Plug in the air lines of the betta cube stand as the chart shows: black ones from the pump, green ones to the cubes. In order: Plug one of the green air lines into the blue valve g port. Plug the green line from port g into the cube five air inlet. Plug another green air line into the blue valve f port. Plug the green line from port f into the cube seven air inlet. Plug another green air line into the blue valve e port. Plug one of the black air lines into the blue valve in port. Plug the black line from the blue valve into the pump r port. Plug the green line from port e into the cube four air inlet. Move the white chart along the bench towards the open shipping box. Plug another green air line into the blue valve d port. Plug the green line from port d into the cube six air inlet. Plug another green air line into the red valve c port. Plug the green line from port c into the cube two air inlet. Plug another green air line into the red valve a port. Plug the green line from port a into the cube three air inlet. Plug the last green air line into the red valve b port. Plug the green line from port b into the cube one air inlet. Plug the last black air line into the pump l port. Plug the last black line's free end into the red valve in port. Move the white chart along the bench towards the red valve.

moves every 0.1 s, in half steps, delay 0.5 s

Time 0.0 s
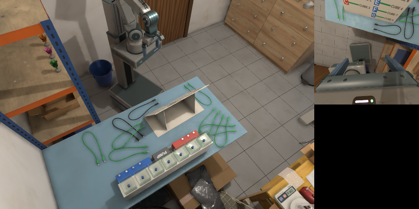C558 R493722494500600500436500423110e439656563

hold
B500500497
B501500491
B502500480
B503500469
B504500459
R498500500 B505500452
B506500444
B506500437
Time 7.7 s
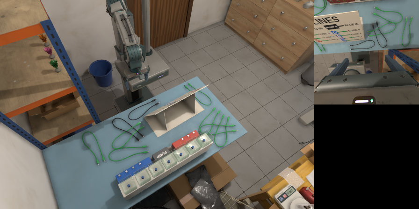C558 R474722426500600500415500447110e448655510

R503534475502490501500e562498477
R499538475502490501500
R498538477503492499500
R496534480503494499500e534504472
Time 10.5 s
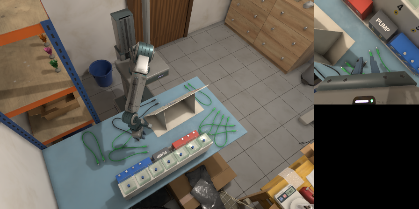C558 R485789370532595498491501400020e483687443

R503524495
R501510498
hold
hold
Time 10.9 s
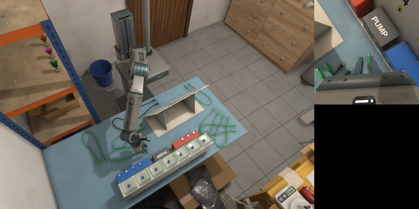C558 R487805359540592503508500400017e477705431

hold
hold
hold
R497512501501496494500
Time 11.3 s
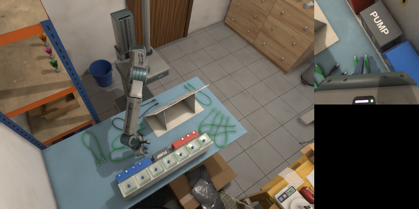C558 R487809359541591503508500400017e477708429

R495526502502496487500
R492536503501496485500
R495532502500496487500
R497526501502498492500
R500520500
R502514501
R502514501
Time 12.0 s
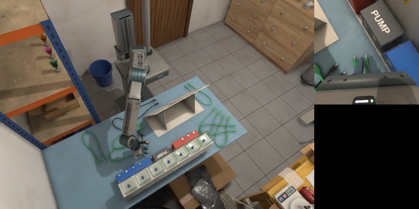C558 R486812359546589505510500401017e472712427

hold
hold
R497506501e507502499
R494500499
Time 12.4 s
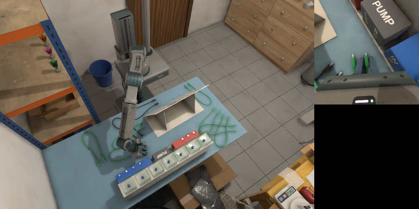C558 R486816359550586506512500401017e470715426

hold
R494502499
hold
R497502501500500500483
hold
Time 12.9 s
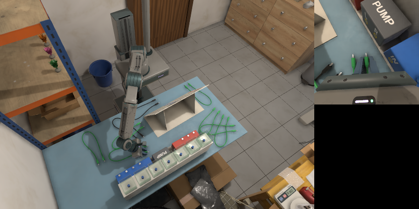C558 R486816359550586506512500401017e471716426

hold
hold
hold
hold
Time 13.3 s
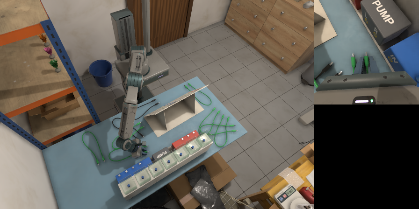C558 R485816359550586506512500401015e470716426

hold
hold
R498492499
R496480498499502502500
R492456494500508500500
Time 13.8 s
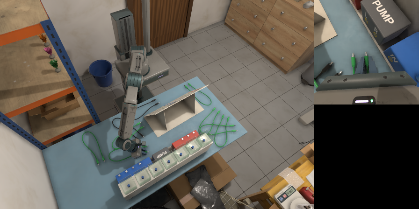C558 R485816359551586506512500401011e470716426

R482438487500516500500
R465426472500528500500
R451426463500540500500
R439440455500552500500
R433460450500558500500
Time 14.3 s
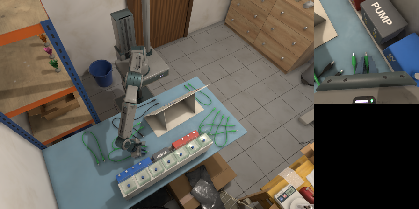C558 R484812358550586505509500400011e470713427

R426480447500562500500e489496504
R424494446500564500500e494504499
R422504449500564500500e497510496
R420508455501562503500e496512494
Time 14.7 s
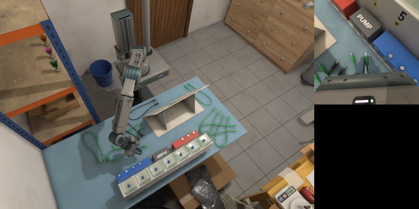C558 R475798351549586491481500402011e467705431

R418516467504556506500
R421524480507546508500
R437524492508532506500
R456518499506520505500
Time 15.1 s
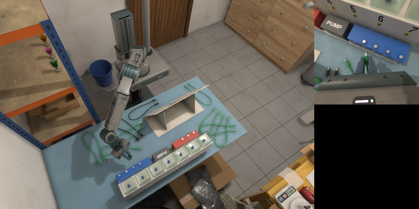C558 R459795340540586470440501420011e465705430

R478508500503510504500
hold
R500502500
hold
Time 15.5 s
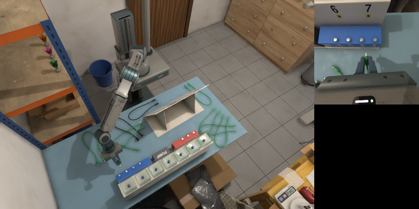C558 R443800335525589463417501445011e464710428

hold
hold
hold
hold
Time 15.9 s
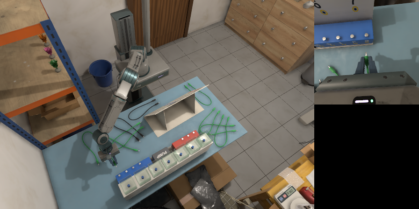C558 R440801335522590463414500449011e463711428

hold
hold
hold
hold
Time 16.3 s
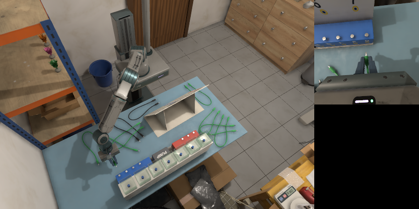C558 R440801335522590463414500449011e463711428

hold
R503508495
R503516488
R506530478
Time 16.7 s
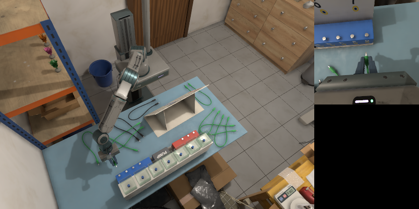C558 R440801335522590463414500449011e463711428

R509536473
R509534476
R506522483
R503510493500500500500
hold
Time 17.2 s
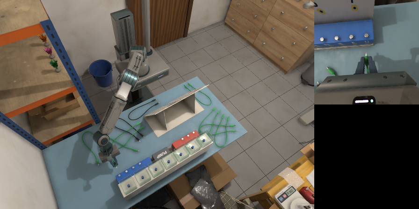C558 R441804333522590463414500449011e463715426

hold
hold
hold
hold
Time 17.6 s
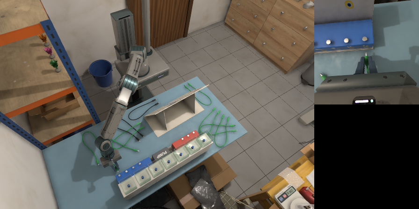C558 R442809329522590463414500448011e462721424

R498498499
hold
hold
hold
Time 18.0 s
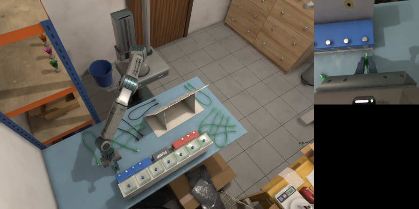C558 R442809329522590463414500448011e462721424

hold
R503500495
R505500489
R507500486
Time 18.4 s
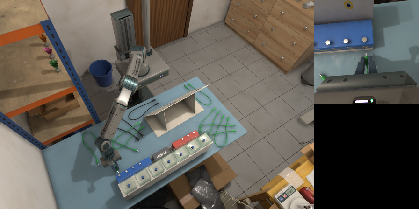C558 R442809329522590463414500448011e462722424

R509500486
R510498485
R510500485
R510500485
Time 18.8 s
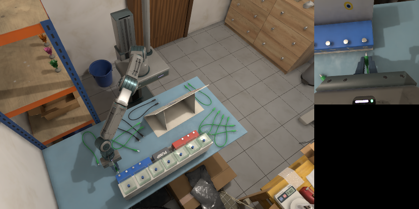C558 R442809328522590463414500449011e462723424

R513498482
R511498481
R510498485
hold
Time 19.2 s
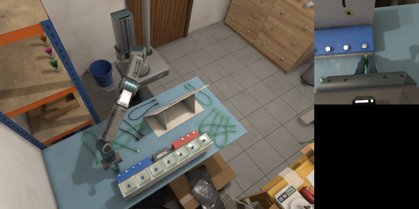C558 R444809325522590464414500448011e462726423

R505498489496502500500
R503498493
R502498496
R502498496
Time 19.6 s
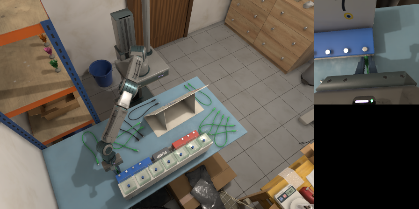C558 R445809324522591465414501448011e462729422

hold
R502498496
hold
hold
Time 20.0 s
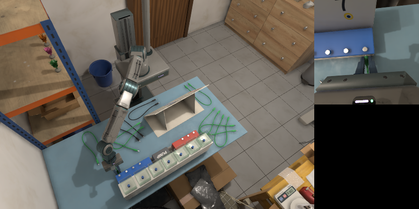C558 R445809324521591464414500449011e462728423

R503498493
R505500489
R506500487
R507500486495500497500
R507500486493502497500
R506500487493502497500
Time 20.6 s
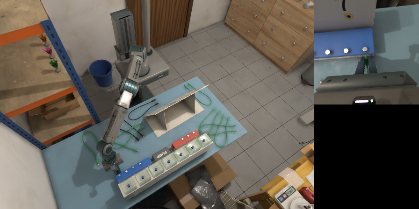C558 R445809324522591464414500449011e462728423

hold
R504500491497500501500
R504500491501500503500
R504500491503500504500
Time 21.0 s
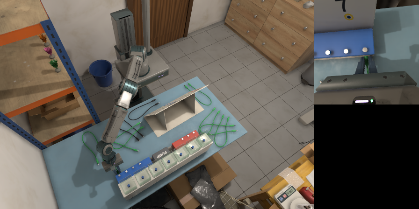C558 R445809323523590463414500449011e462728422

R506500492504500502500
R506500492503500504500
hold
R504500491498500499500
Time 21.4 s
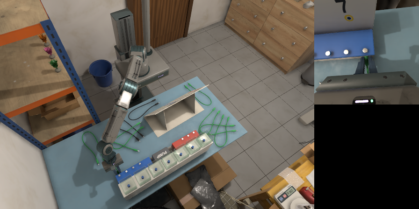C558 R445809323522590463414500449011e462729422

R504500491495500497500
R504500491493500497500
hold
hold
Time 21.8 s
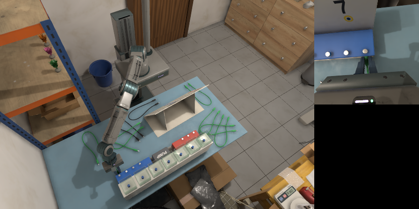C558 R445809323520592466414500449011e462731422

R507500490
R508500488
hold
hold
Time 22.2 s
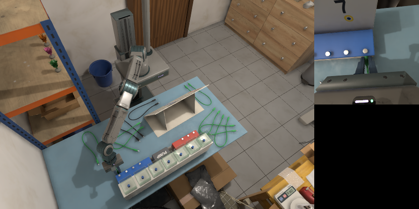C558 R445809323522591465414500448011e462730422

hold
R504500491
R503500495
R501500498
R500500500
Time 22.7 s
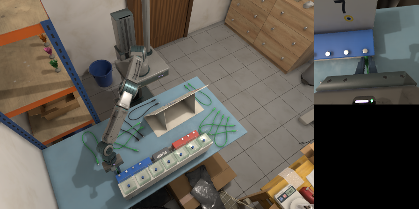C558 R445809323521591465414500448011e462730422

R497498501
hold
hold
R497498501500502500510
R497498501500502500509
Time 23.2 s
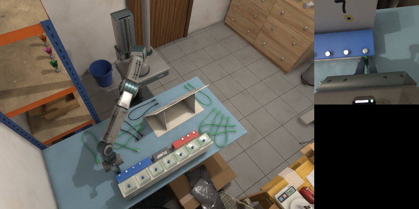C558 R445809323522591464414500449011e462728422

hold
hold
hold
R502500501
hold
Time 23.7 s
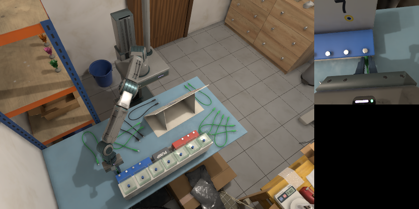C558 R445809323521591464414500449021e462728423

R504500500500498500500
hold
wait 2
R498492504
R497480507
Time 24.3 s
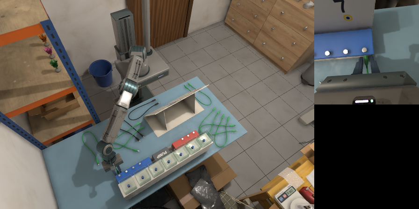C558 R445809323521591463414500449020e462728423

R502458519500496500500e515458510
R509436533500492500500
R524418547500484500500
R535414561500476500500
R550444575502466501500
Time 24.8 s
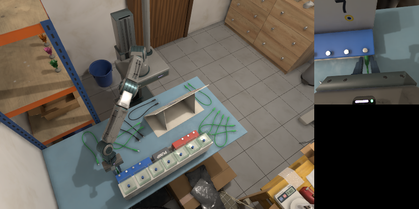C558 R445808323522591464414500449020e462726423

R560482587502460501497
R565524596502454501500e525446532
R566552598504450502500
R558568586504456502500
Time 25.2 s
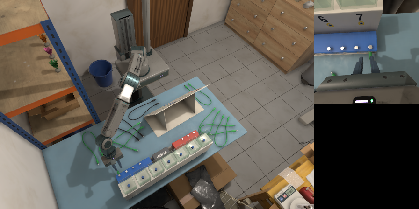C558 R448794331525590465419500442020e467708429

R544568566502468501500
R524558538502482501500
R510542516502492501500
R503522504
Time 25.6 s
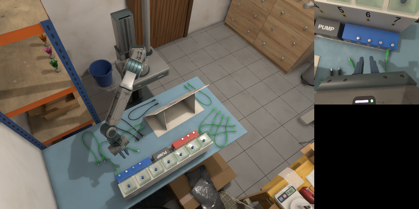C558 R461793350533591474440499420017e472696436

hold
hold
hold
hold
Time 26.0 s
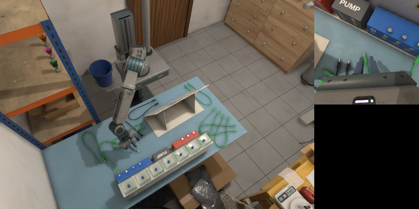C558 R469805361537591482457500410017e472697435

hold
R502500501
hold
R502500501
hold
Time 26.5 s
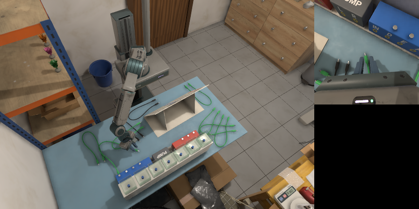C558 R469807362537591483457500410017e472697435

hold
R502516501499488502500
R501530503500480504500
R501540503503480504500
R499538502501484503500
R496532503
R497520501500496500500
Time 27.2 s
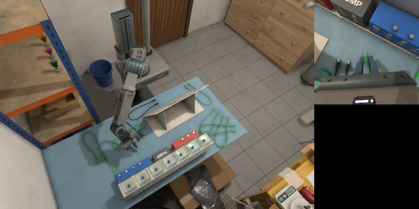C558 R469807362537591483458500409017e472698434

R500510500
hold
R502504501
hold
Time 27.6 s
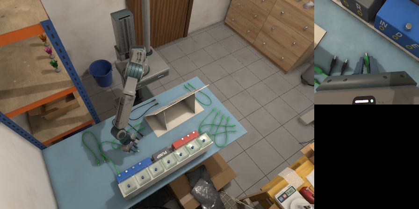C558 R469815362536592489471500404017e471704431

R502504501500500500483
hold
R503502499
hold
hold
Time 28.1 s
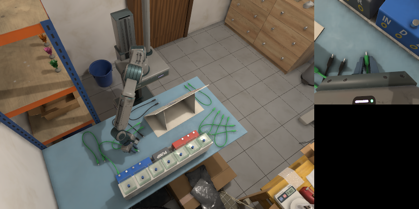C558 R469817362537592489472500404017e470705431

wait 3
R503492499
R503478499500502500500
R506454496500508500500
R511432492500516500500e524460523
R519412483500528500500e536452531
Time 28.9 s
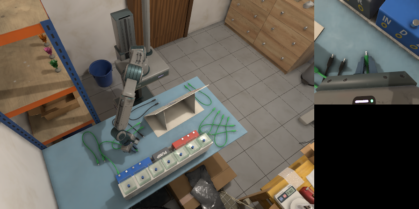C558 R469817362537592489472500404011e470705431

R527404475500536500500
R534412472500544500500
R540428468500550500500
R548456461499556497500
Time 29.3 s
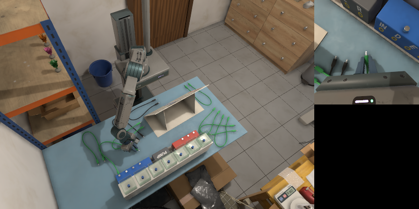C558 R470808361536592487466500406011e473699434

R550482455497556496500
R549504455498546499500
R545512453498534499500
R538514454498520499500
